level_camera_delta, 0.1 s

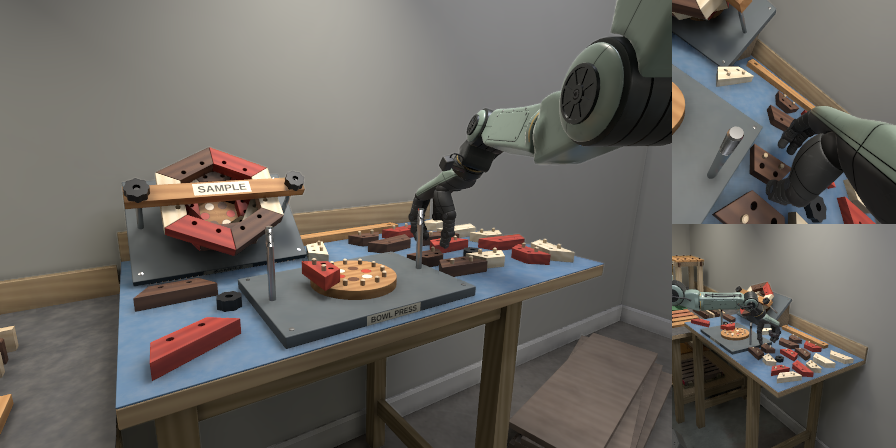R 219 215 828, 0 100 0, -46 0 89, 55, tips 20 19 148, 31 93 150, 8 93 150, -13 48 79. Base. Camera 281, 0 22 98, 100 1 0

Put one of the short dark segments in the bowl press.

R498506503501499499501t500501500i500500500m500501501r500500499 B500500500
